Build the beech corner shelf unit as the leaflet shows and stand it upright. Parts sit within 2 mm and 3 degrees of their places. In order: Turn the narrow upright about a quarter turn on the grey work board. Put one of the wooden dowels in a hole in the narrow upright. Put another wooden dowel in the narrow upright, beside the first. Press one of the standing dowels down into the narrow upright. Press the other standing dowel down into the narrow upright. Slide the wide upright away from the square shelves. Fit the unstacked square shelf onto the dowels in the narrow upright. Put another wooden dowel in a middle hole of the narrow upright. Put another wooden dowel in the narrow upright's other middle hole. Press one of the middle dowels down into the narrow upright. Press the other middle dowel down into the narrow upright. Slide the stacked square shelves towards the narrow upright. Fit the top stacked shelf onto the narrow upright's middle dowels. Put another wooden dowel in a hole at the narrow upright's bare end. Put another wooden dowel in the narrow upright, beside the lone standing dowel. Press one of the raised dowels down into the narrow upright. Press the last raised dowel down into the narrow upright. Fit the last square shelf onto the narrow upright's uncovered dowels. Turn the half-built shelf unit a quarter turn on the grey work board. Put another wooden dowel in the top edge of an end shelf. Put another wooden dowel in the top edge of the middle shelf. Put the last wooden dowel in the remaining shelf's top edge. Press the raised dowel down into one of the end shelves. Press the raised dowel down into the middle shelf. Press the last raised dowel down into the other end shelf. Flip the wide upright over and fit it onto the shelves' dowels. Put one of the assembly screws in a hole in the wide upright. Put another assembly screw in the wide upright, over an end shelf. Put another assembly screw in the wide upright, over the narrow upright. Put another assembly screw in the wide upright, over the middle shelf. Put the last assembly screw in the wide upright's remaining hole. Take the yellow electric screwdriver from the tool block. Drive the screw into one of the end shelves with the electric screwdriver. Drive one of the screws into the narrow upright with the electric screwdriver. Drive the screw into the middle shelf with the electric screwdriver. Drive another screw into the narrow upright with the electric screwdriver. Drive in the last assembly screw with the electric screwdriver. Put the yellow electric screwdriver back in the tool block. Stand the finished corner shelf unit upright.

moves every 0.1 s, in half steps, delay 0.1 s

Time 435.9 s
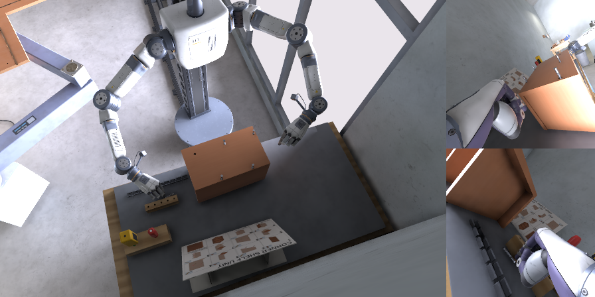C564 R428839351542583464575446462000t521544580i517548625m506543574r490540566l478539560e365797451 L564797399457583464553555565000t521456580i518452625m506456574r490460566l477462559e584748505

R482502481
hold
R500500500
hold
R500502500
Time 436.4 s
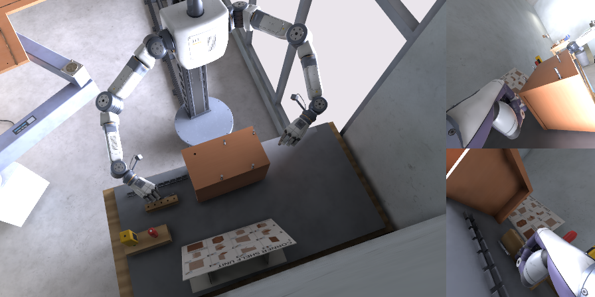C564 R426840349542583464575446462000t521544580i517548625m506543574r490540566l478539560e367798450 L564797399457583464553555565000t521456580i518452625m506456574r490460566l478462559e584748505

R501510499
R506518497
R509518497
R511512500
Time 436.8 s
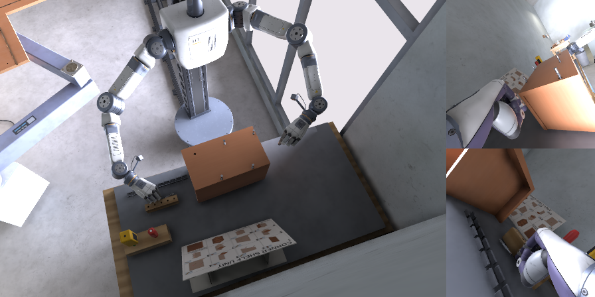C564 R427842348542583464575446462000t521544580i517548625m506543574r490540566l478539560e369799449 L564797399457583464553555565000t521456580i518452625m506456574r490460566l478462559e584748505

R513506504
R510502510
R507500513
R505500514
